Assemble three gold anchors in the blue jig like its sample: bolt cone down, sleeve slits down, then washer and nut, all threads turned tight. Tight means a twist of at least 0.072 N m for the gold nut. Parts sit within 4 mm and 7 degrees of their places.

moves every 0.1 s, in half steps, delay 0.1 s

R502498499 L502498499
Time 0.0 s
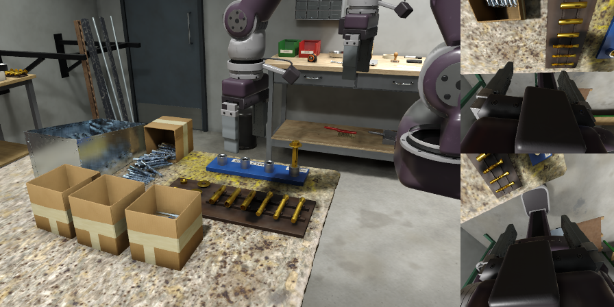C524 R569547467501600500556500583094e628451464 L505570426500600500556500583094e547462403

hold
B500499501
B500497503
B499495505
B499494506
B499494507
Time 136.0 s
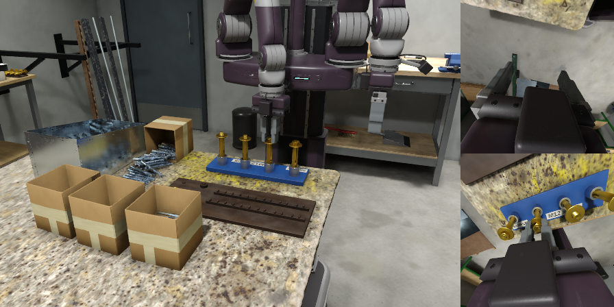C524 R525601502500600500419500559018e516479532 L584576466500600500537500593094e586464510

R501498504499612498500
R501498502499614498500
R501498502499614498500
R499498503499616498500
R499498503499616498500
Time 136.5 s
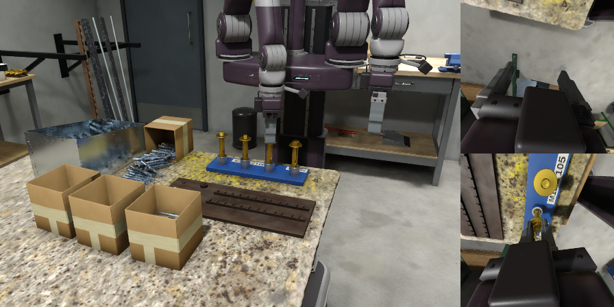C524 R525601503499600500514500599018e517479532 L584576466500600500537500593094e586464510

R501498502499614498500
R501498502499612498500
R501498502499588498500
R499498503497542499500
hold
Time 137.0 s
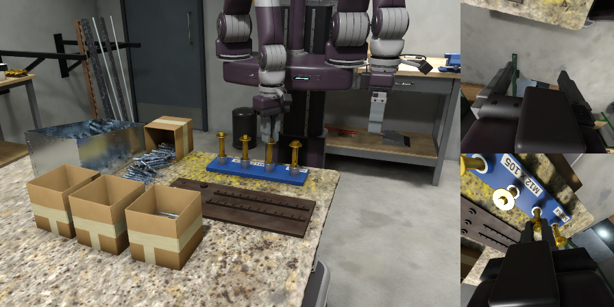C524 R525601502500600500588500548019e516479532 L584576466500600500537500593094e586465510

R499498503500502500500
hold
hold
R499498503500502500515
hold
hold
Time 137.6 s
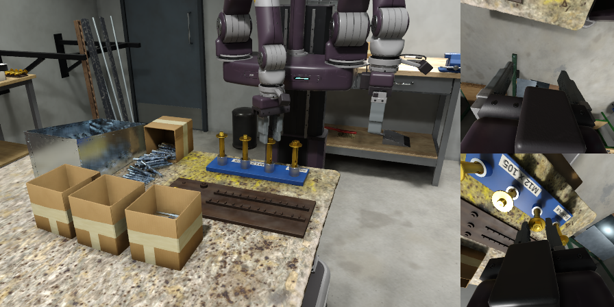C524 R525601502500600500589500546034e516479532 L584576466500600500537500593094e586464510

hold
R500498504
R500490504
R499478503
R497466503500498500500
R492462501500494500500
R473472491500476500500
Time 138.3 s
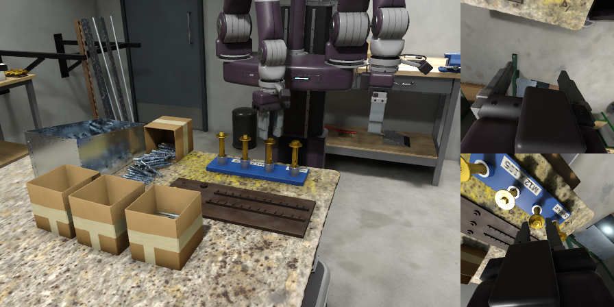C524 R525596503500600500589500546034e516476534 L584576466500600500537500593094e586465510

R448486484500454500500
R420496472500430500500
R398498461501410502500
R386498457499398503500
R382498457499394503500
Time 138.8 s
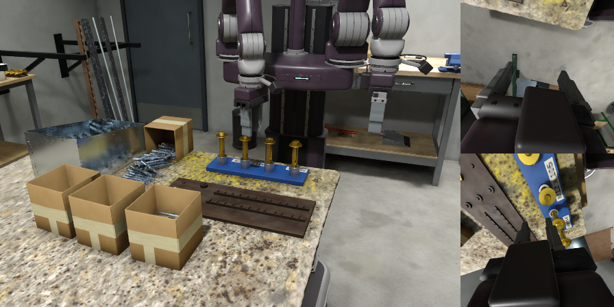C524 R508593496501600500554499584034e505475533 L584576466499600500537500593094e586465510

R382500457499392503500
R382508457499392503500
R382528457499394503500
R385552455499396503500
R401570462499412503500
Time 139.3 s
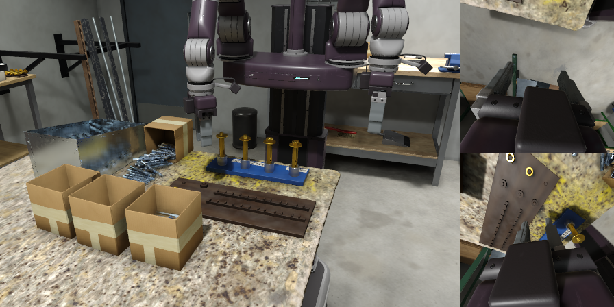C524 R476596483501600501456500590034e486483527 L584576466499600500537501593094e586464510

R422578471497432503500
R455562484497458503500
R480538493497480503500
R493516498
R498502501499498503500
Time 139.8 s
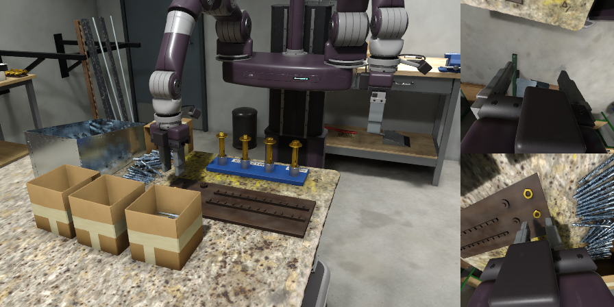C524 R458613476501600500415501553034e475502520 L583576466500600500537500593094e586464510

hold
hold
R501500502
hold
hold
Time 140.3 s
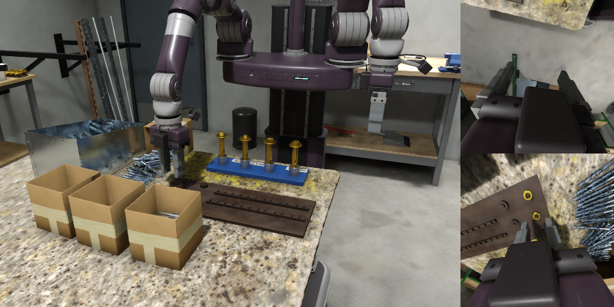C524 R458613476500600500415500552034e475502520 L583576466500600500537500593094e586464510

hold
R503504501
R502512499
R502526499
R500538500
R501542502
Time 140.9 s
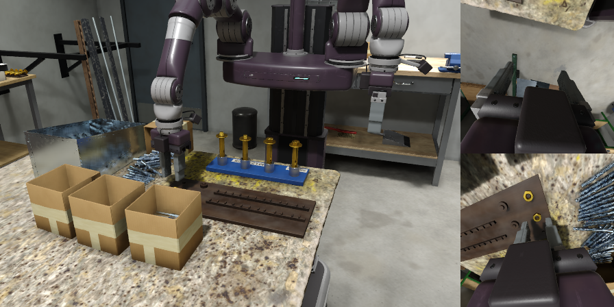C524 R459617476500600500415500552034e475505519 L583576466500600500537500593094e586464510

R501540502
R501528502
R499516503498500501479
R499506503
hold
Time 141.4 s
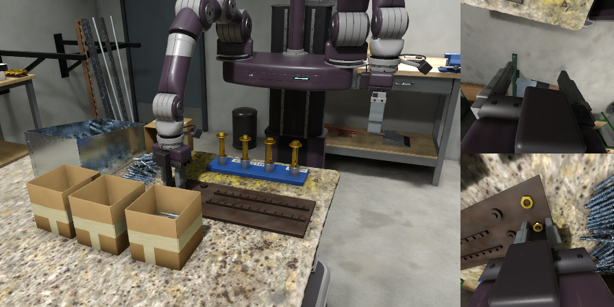C524 R459626476500600500415500552033e474513517 L583576466500600500537500593094e586464510

hold
R501498502
R501484502500500500492
R501462504500498500500
R501428504500488500500
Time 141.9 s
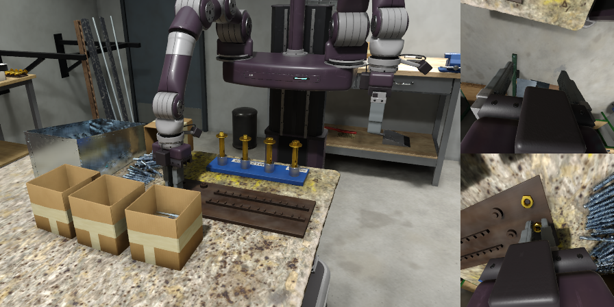C524 R459624476500600500415500552018e474512517 L583576466500600500537500593094e586464510

R505398507502472499500
R518386519502444499500
R535390529502418499500
R558418544503402501500
R579448557503392501500
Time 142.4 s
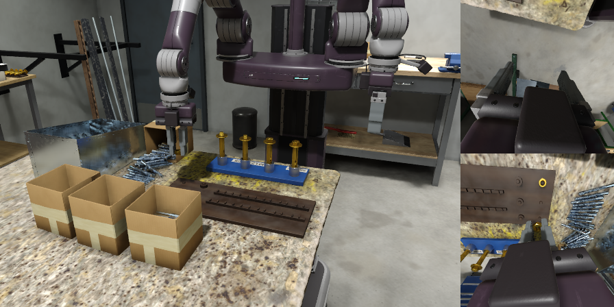C524 R464597480500600499400500504018e478490524 L583576466500600500537500593094e586464510

R588476564503390501500
R591492567502390499500
R594500568502388499500
R591500567502390499500
R591500567502388499500
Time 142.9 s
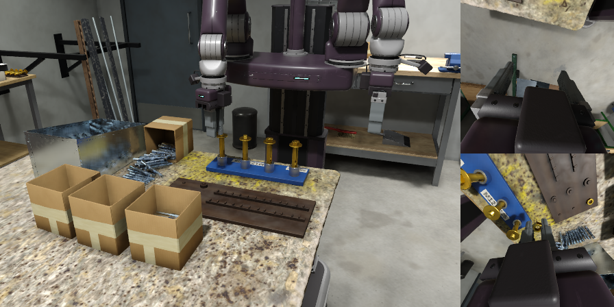C524 R489593497499600499446499416018e492476533 L583576466500600500537500593094e586464510

R586500565503388501500
R567500551502390499500
R546500535502390499500
R525500520502388499500
R508500510500390500500
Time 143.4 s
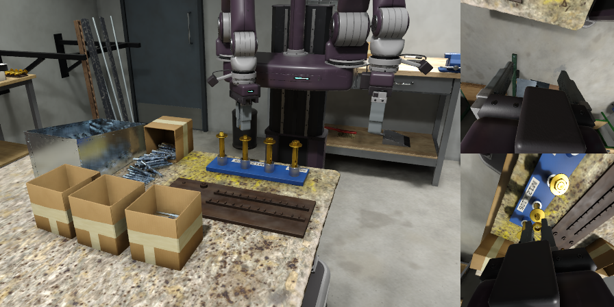C524 R507593510499600500547500412018e504471539 L584576466500600500537500593094e586465510

R501500504500394500500
R500500504500400500500
R500504504500420500500
R501508502500446500500
R500510500500472500500
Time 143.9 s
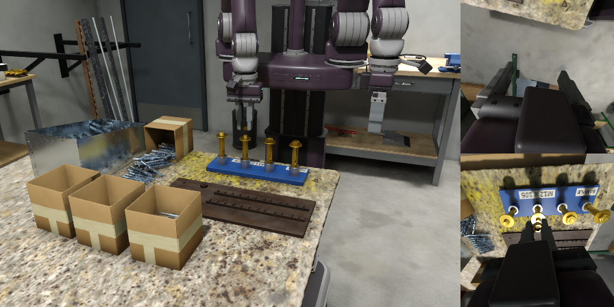C524 R507594510500600500598500480018e505471539 L584576466500600500537500593094e586464510

R499510503
R499506503
R499502503498500501500
hold
hold
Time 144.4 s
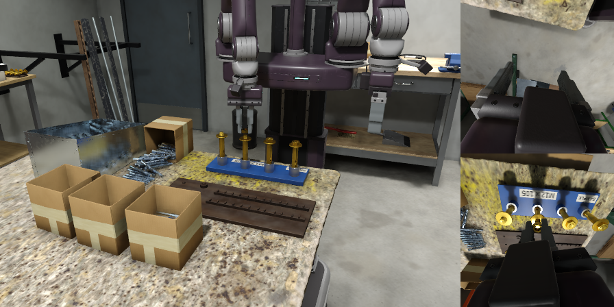C524 R507596510500600500599500489018e505473538 L583576466500600500537500593094e586465510

hold
hold
R499502503500498500500
R501504502
R500506500500498500500
R500506500
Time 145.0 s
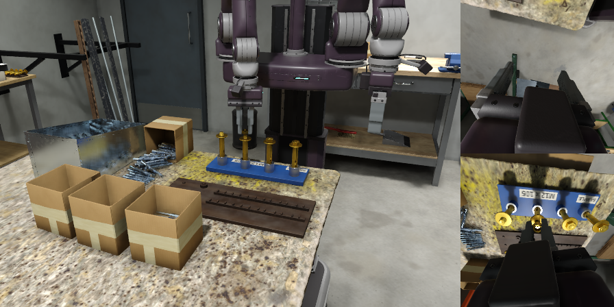C524 R507597510499600500599501490018e505474537 L584576466500600500537500593094e586465510

R499504503499498498500
R500502504
R500504504
R499504503500508500500
R500502500500548500500
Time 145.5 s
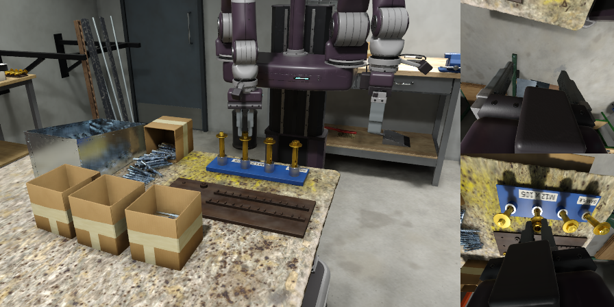C524 R507598510500600500600500490018e505475536 L584576466500600500537500593094e586464510

R501502502500588500500
R501502502500606500500
R501502502499610498500
R499502503499612498500
R499502503500610500500
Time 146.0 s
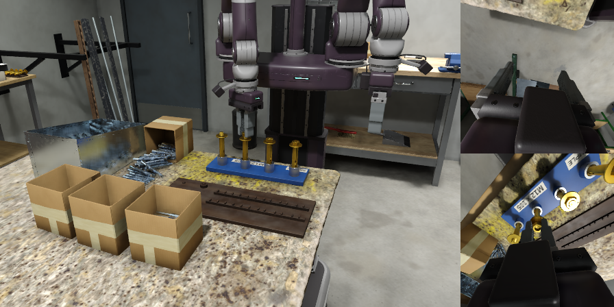C524 R508598510500600500557500418018e505475536 L584576466500600500537500593094e586465510

R501502502500612500500
R501502502500610500500
R499502503500610500500
R499502503499610498500
R499502503501610497500
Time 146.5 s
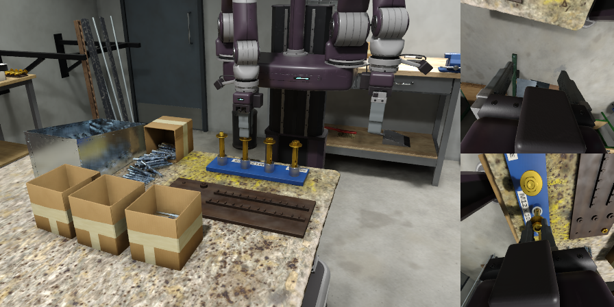C524 R508598509500600499457499410018e506475536 L584576466500600500537500593094e586465510

R499502503501610497500
R499502503501610497500
R499500503499612498500
R499500503499610498500
R499500503501612497500
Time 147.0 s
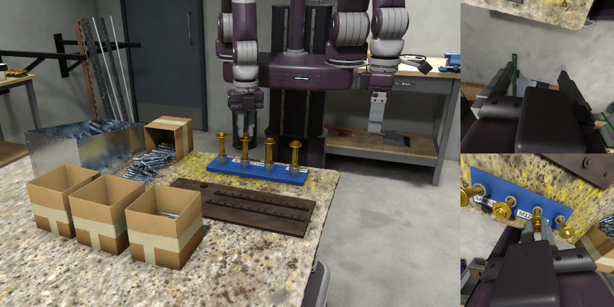C524 R507599509499600500400499493018e505475536 L583576466500600500537500593094e586465510

R499500503501610497500
R500500504499610498500
R500500504499610498500
R500500504499610498500
R500500504499610498500
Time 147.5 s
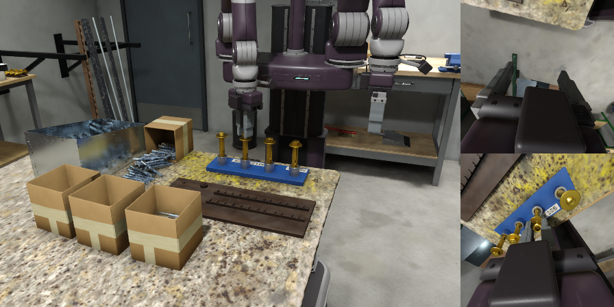C524 R507599509500600500445500583018e505475536 L583576466500600500537500593094e586464510

R500500504499608498500
R499500503499610498500
R501500502499610498500
R501500504499608498500
R501500504499610498500
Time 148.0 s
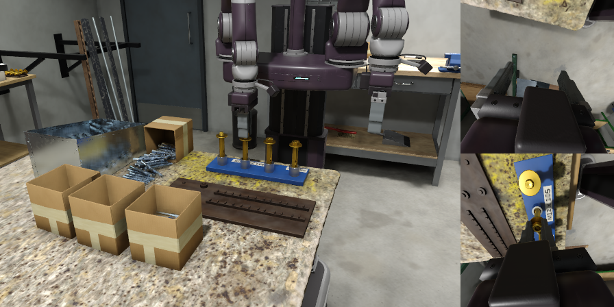C524 R507599510500600500545500589018e505475536 L583576466500600500537500593094e586465510

R501500502499608498500
R501500502499602498500
R501500502499562498500
R501500502498522501500
hold
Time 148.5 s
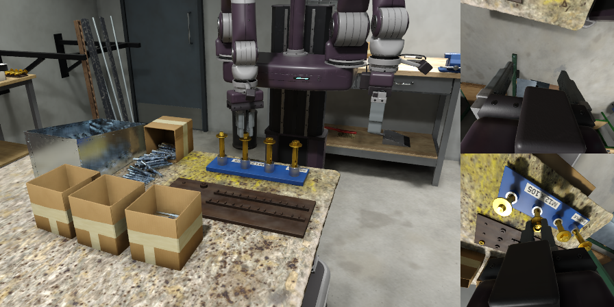C524 R507599510500600500595500530018e505475536 L583576466500600500537500593094e586465510

hold
hold
R499500503499500498511
hold
hold
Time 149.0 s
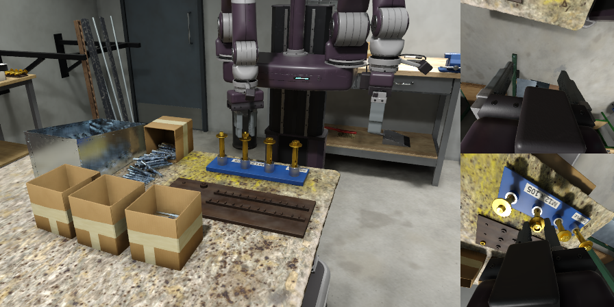C524 R507599510500600500596500529029e505475536 L584576466500600500537500593094e586465510

hold
R499498503500474500500
R501498502500428500500
R500498500498396501500
R499498503499386503500
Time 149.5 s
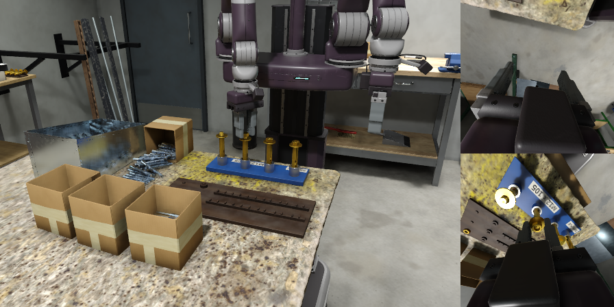C524 R507599510500600500579500561029e505476536 L584576466500600500537500593094e586464510

R499498503501386502500
R501498502500386500500
R499498503500388500500
R499500503501386502500
R499500503501386502500
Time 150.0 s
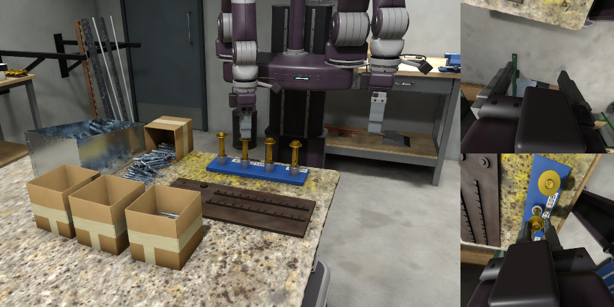C524 R507599510500600500482500598029e505475536 L584576466500600500537500593094e586464510

R499498503500386500500
R499498503500386500500
R499498503500386500500
R499498503500386500500
R499498503499388503500
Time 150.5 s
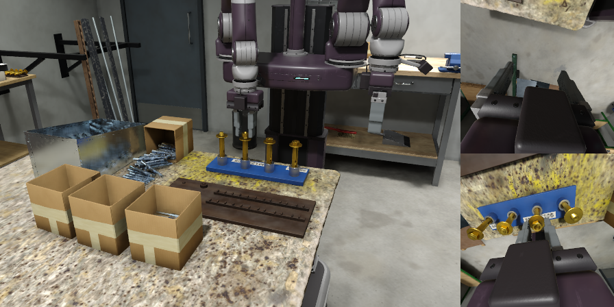C524 R507599510500600500404500529029e505475536 L584576466500600500537500593094e586464510

R501500502499386503500
R501500502501386502500
R499498503500386500500
R499498503500386500500
R499498503501386502500
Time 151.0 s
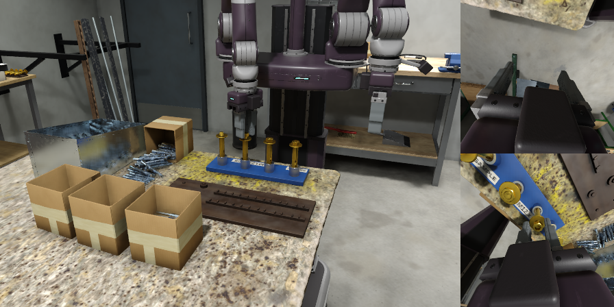C524 R507599509500600500430500429029e505475536 L584576466500600500537500593094e586464510

R499500503499386503500
R499500503498388501500
R499498503500386500500
R499498503501386502500
R499498503499386503500
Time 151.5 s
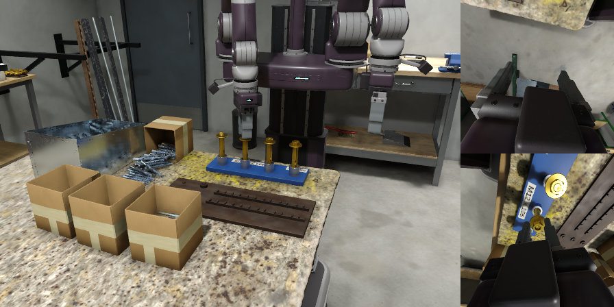C524 R507599509500600500531500405029e505476536 L584576466500600500537500593094e586464510

R499498503500412500484
R499498503500458500500
hold
hold
R499500503499526498492
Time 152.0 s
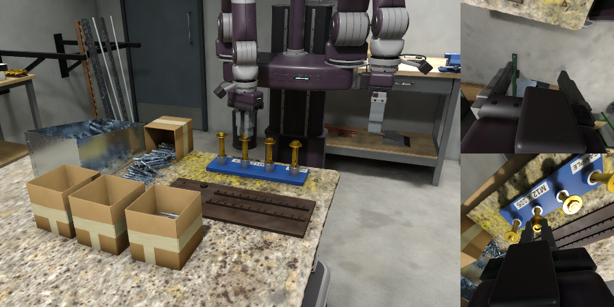C524 R507599510500600500574500432019e505475536 L584576466500600500537500593094e586464510

R501500502499572498500
R501500504500604500500
R501500502500612500500
R499500503499614498500
R499500503499614498500
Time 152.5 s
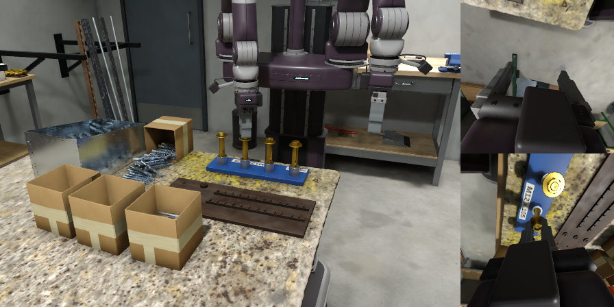C524 R507599509500600500503500400018e505476536 L584576466500600500537500593094e586465510

R499500503499614498500
R499500503499614498500
R499500503499614498500
R501500502499614498500
R501500502499614498500
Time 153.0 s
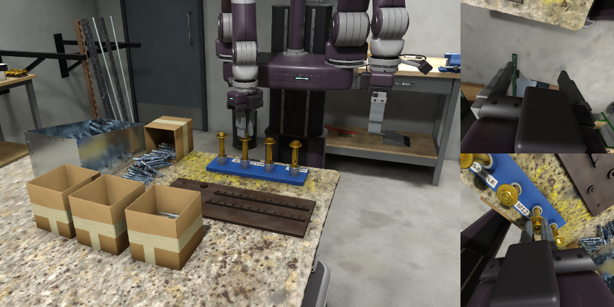C524 R507599510500600500412500452018e505476536 L584576466500600500537500593094e586465510

R499500503499612498500
R499500503499614498500
R499500503501612497500
R501500502499612498500
R501500502499614498500
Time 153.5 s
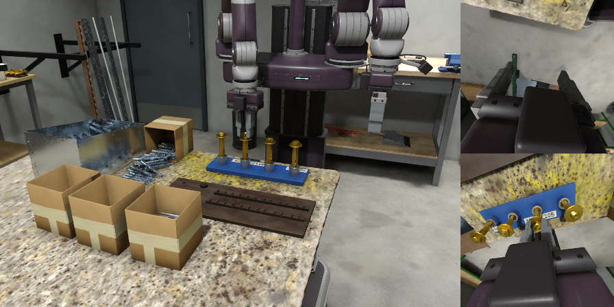C524 R507599510500600500417500555018e505476536 L584576466500600500537500593094e586465510

R499500503499614498500
R499500503499614498500
R501500502499612498500
R501500502500612500500
R499500503499614498500
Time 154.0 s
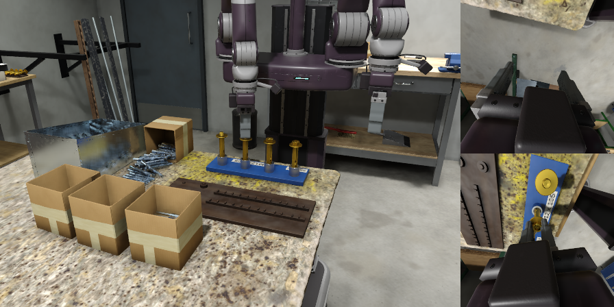C524 R507599510500600500510500599018e505476536 L584576466500600500537500593094e586465510

R499500503499614498500
R499500503499614498500
R501500502500614500500
R501498502500588500511
R499498503500542500500
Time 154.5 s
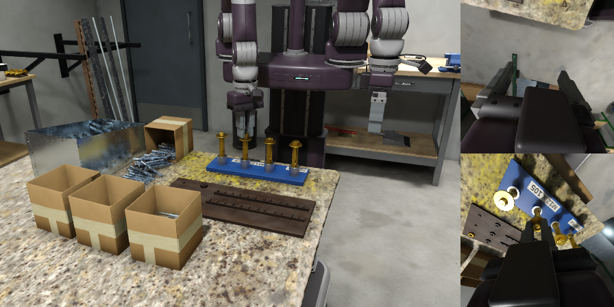C524 R507599509500600500592500539018e505476536 L583576466500600500537500593094e586465510

hold
hold
R501500502500472500500
R501500502500428500500
R499498503500396500500
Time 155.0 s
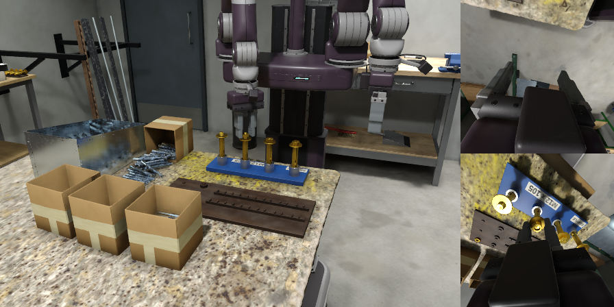C524 R507599509500600500590500544029e505476536 L584576466500600500537500593094e586464510

R499498503500386500500
R499498503498386501500
R499498503498386501500
R499498503500388500500
R500500504501386502500
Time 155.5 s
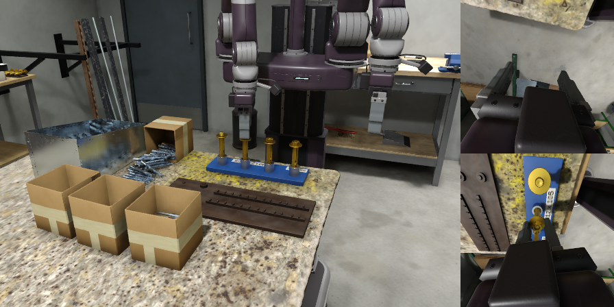C524 R507599509500600499504501600029e505476536 L584576466500600500537500593094e586464510

R499500503501386502500
R499498503501386502500
R499498503500388500500
R501498502500388500500
R499498503501386502500
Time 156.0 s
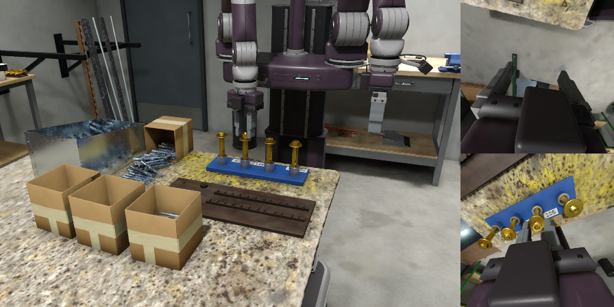C524 R507599510500600500413500549029e505476536 L584576466500600500537500593094e586465510

R499500503501386502500
R499500503500386500500
R499498503500386500500
R499498503498388501500
R501498502498388501500
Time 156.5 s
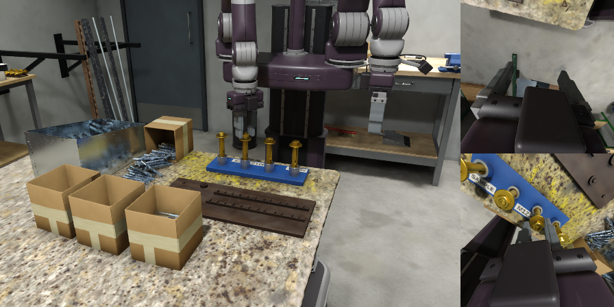C524 R507599510500600500416500446029e505476536 L584576466500600500537500593094e586465510

R499498503501386502500
R499498503501386502500
R499500503498386501500
R499500503498386501500
R499498503501388502500
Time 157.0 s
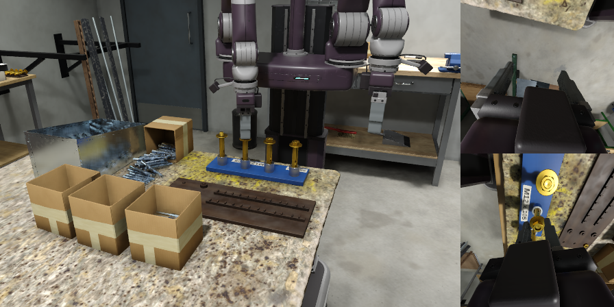C524 R507599510500600500510500400029e505476536 L584576466500600500537500593094e586465510

R499498503501388502500
R501498502498412501500
R499498503498458501500
R499498503500490500500
hold
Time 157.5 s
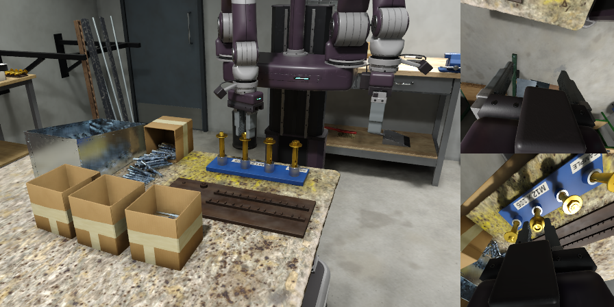C524 R507599510500600500574500432029e505476536 L584576466500600500537500593094e586464510

hold
hold
R499500503500500500484
hold
hold
hold
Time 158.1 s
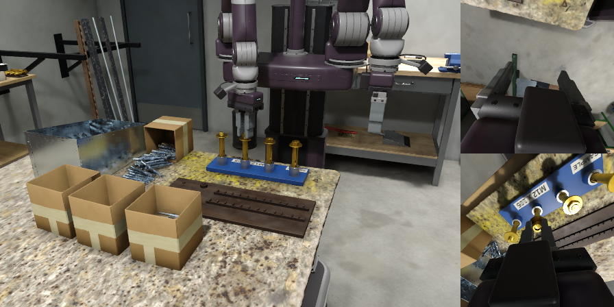C524 R507599509500600500574500432019e505476536 L584576466500600500537500593094e586464510

R499498503500526500500
R499498503499572498492
R500498504499604498500
R501498502500612500500
R501498502500614500500
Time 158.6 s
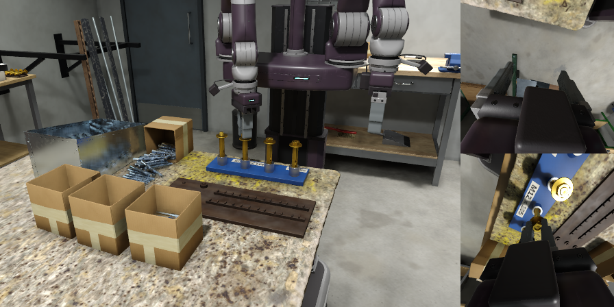C524 R507599510500600500525500403018e505476536 L583576466500600500537500593094e586465510

R499498503499616498500
R499498503499612498500
R499498503499612498500
R501498502499614498500
R501498502499614498500
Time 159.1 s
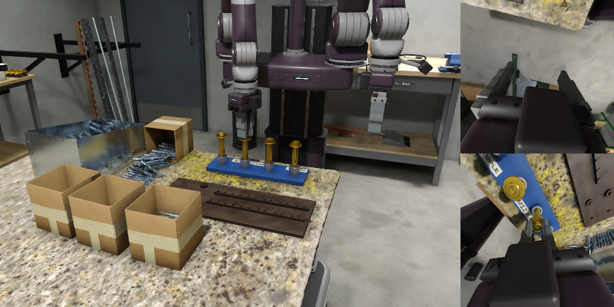C524 R507599510500600500425500434018e505476536 L584576466500600500537500593094e586464510

R501498502499612498500
R499498503499614498500
R499498503499612498500
R499498503499614498500
R501498502499614498500
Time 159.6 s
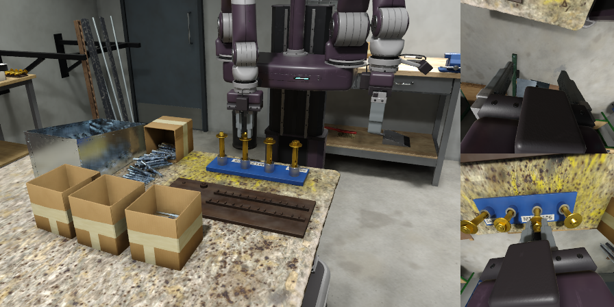C524 R507599510500600500407500536018e505476536 L584576466500600500537500593094e586464510

R501498502499614498500
R499498503499614498500
R499498503499614498500
R501498502499612498500
R501498502500612500500
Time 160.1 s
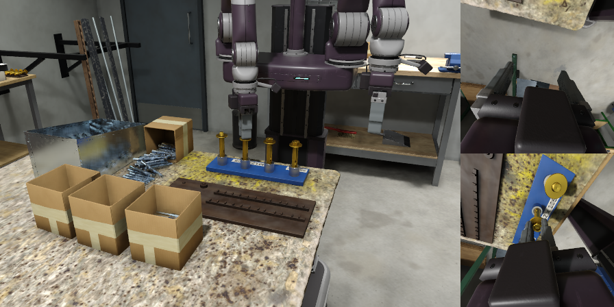C524 R507599510500600500489500599018e505476536 L584576466500600500537500593094e586464510

R499498503499614498500
R499498503499614498500
R499498503499612498500
R501498504500614500500
R501498504500586500511
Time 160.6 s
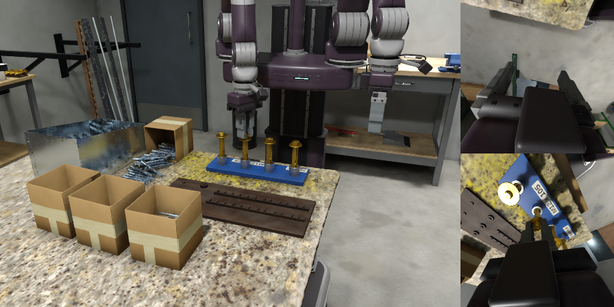C524 R507600510500600500583500556018e505476536 L583576466500600500537500593094e586464510

R499498503500540500500
R499498503500510500500
hold
R499498503500474500500
R499498503500426500500
